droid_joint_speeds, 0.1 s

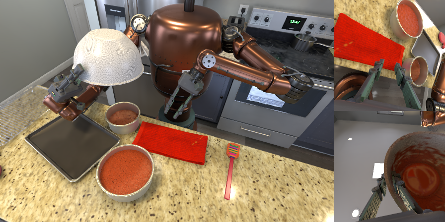R joints 35 30 -9 78 -12 71 73, 605 -219 386, 0 70 72, -94 24 -24, 18. L joints 67 59 -50 133 -112 78 93, 447 54 136, 43 -36 -83, 2 -91 41, 37. Torso joints 424. Camera 1029 175 712, -70 -18 -70, -28 96 4

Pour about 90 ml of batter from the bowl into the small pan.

[0.03, -0.17, 0.21, -0.03, -0.04, 0.03, -0.51, 1.00, 0.00, 0.00, 0.00, 0.00, 0.00, 0.00, 0.00, 0.73, 0.000]
